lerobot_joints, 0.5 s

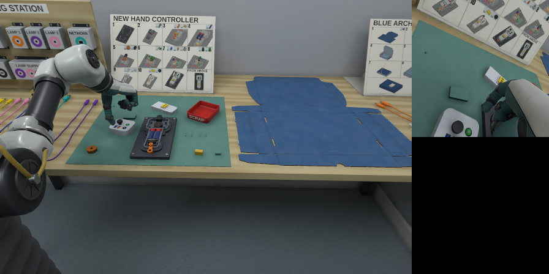R joints 2 4 102 -17 -73 34, 445 -305 62, 0 0 -100, 84 -54 0, 43, tips 15 6 123, 15 83 117, 6 43 74, -10 41 66, -22 39 59. Torso joints 413. Base. Camera -224 -463 458, 79 -12 -60, -14 -99 1
{"j1.pos": 2.2, "j2.pos": 3.9, "j3.pos": 102.0, "j4.pos": -16.5, "j5.pos": -72.8, "j6.pos": 34.1, "grip.pos": 44, "thumb_x.pos": 15.1, "thumb_y.pos": 5.8, "thumb_z.pos": 122.5, "index_x.pos": 15.1, "index_y.pos": 83.2, "index_z.pos": 117.3, "middle_x.pos": 6.3, "middle_y.pos": 43.4, "middle_z.pos": 74.4, "ring_x.pos": -9.8, "ring_y.pos": 40.5, "ring_z.pos": 66.1, "little_x.pos": -21.6, "little_y.pos": 39.4, "little_z.pos": 59.1, "t1.pos": 412.5, "forward.pos": 0.0, "left.pos": 0.0, "turn_left.pos": 0.0}

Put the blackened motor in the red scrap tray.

{"j1.pos": 0.3, "j2.pos": 5.2, "j3.pos": 102.0, "j4.pos": -25.2, "j5.pos": -80.5, "j6.pos": 55.0, "grip.pos": 34, "thumb_x.pos": 15.2, "thumb_y.pos": 12.5, "thumb_z.pos": 115.3, "index_x.pos": 15.1, "index_y.pos": 79.2, "index_z.pos": 113.3, "middle_x.pos": 6.3, "middle_y.pos": 43.4, "middle_z.pos": 73.3, "ring_x.pos": -9.9, "ring_y.pos": 40.6, "ring_z.pos": 65.4, "little_x.pos": -21.3, "little_y.pos": 39.4, "little_z.pos": 58.4, "t1.pos": 412.5, "forward.pos": 0.1, "left.pos": 0.1, "turn_left.pos": 0.0}
